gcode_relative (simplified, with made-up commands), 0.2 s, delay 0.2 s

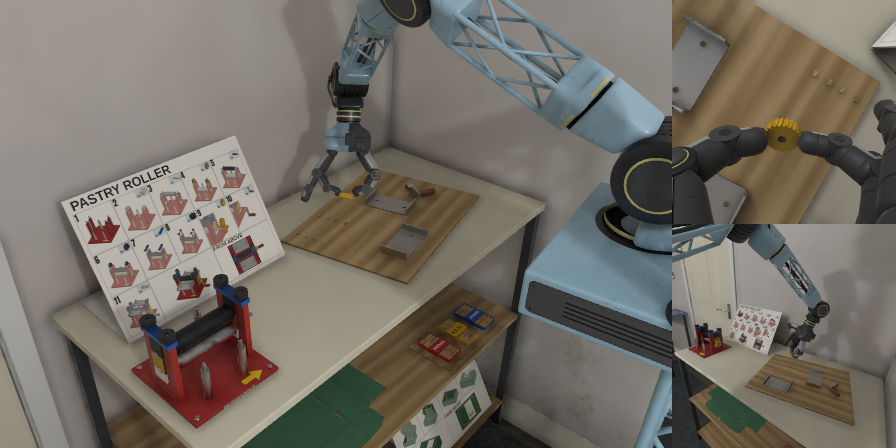R 744 -107 944, -20 33 -92, 83 56 2, 27, tips 0 -27 158, 30 97 176, 0 23 160, -30 100 175. Camera -66 1014 1707, 51 -68 -52, -80 -60 -1

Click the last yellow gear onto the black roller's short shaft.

G91 G1 X-19.5 Y51.9 Z9.3 A6.1 B3.6 C-5.3 S12.5
